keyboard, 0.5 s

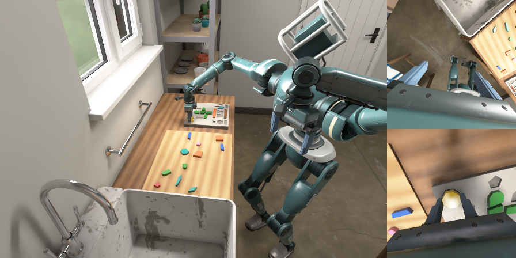R -44 839 1303, 1 100 1, 16 -1 99, 41. L 271 436 551, 0 100 0, -44 0 90, 110. Base. Camera 887, -2 58 81, 100 3 0

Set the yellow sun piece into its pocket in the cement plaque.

R> f8 x10
